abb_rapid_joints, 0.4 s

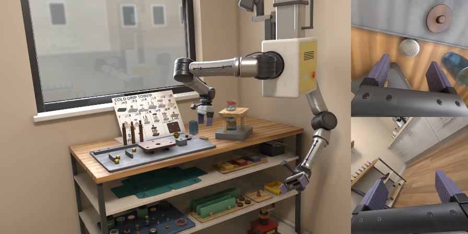R joints -29 -6 -57 57 -60 45 -130, -98 237 682, -7 100 5, 85 8 -52, 94. L joints 92 24 -120 107 79 -71 -26, 462 105 902, 6 16 -99, 92 -38 -1, 74. Torso joints 452. Base. Camera -595 1670 1344, 62 -76 -21, -78 -62 -6
T_ROB_R: MoveAbsJ [-28.6,-5.9,-57.1,57.2,-60.1,44.5,-129.6], vmax, fine, tool0;
T_ROB_R: g_MoveTo 94.0;
T_ROB_L: MoveAbsJ [92.2,23.6,-119.6,107.1,78.6,-70.8,-25.9], vmax, fine, tool0;
T_ROB_L: g_MoveTo 73.6;
Set_torso [452.4];
Set_base [0.0,0.0,0.0];

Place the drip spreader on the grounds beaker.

T_ROB_R: MoveAbsJ [-28.7,-5.8,-57.3,57.6,-60.2,44.3,-129.3], vmax, fine, tool0;
T_ROB_L: MoveAbsJ [88.8,22.5,-121.2,104.3,75.6,-68.4,-25.3], vmax, fine, tool0;
Set_torso [451.0];
Set_base [0.2,-0.1,0.0];
